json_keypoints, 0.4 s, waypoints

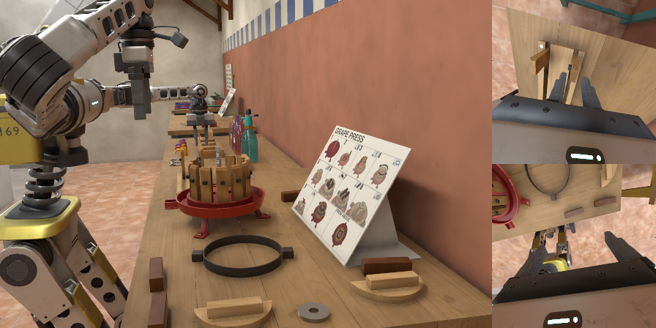R 260 -270 372, 0 0 -100, 0 -100 0, 110. L 396 590 157, 0 -1 -100, 100 1 0, 29. Base. Camera 349 -1135 445, 13 97 -22, 99 -14 -3
{"right": {"points": [260.6, -270.1, 492.2, 260.6, -205.0, 372.2, 260.3, -335.0, 372.2]}, "left": {"points": [396.4, 591.1, 277.0, 420.5, 590.7, 157.0, 371.6, 590.3, 157.1]}, "base": [0.0, 0.0, 0.000]}

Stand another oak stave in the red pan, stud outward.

{"right": {"points": [260.4, -270.1, 492.2, 260.4, -205.0, 372.2, 260.1, -335.0, 372.2]}, "left": {"points": [394.7, 589.3, 237.6, 419.8, 589.6, 117.7, 370.8, 589.3, 117.5]}}
